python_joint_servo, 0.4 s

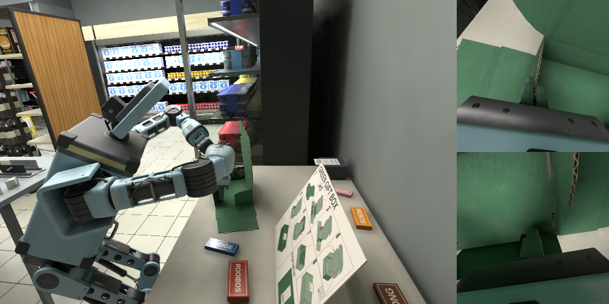R joints 130 11 -101 86 -75 79 -102, 503 7 26, -11 7 -99, -11 -99 -5, 0. L joints 144 41 -123 113 -119 55 -100, 592 191 36, 56 -5 -83, -9 -100 -1, 2. Torso joints 311. Base. Camera 386 -962 604, 16 92 -35, 98 -20 -7
right.servo_j([2.270, 0.200, -1.767, 1.493, -1.307, 1.380, -1.784])
right.gripper.move(0.000)
left.servo_j([2.519, 0.707, -2.148, 1.978, -2.077, 0.964, -1.747])
left.gripper.move(0.002)
torso.move(0.311)
base.move(0.000, 0.000, 0.000)

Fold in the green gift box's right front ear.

right.servo_j([2.349, 0.185, -1.727, 1.455, -1.265, 1.465, -1.799])
left.servo_j([2.508, 0.700, -2.154, 1.963, -2.058, 0.954, -1.768])
left.gripper.move(0.000)
torso.move(0.310)
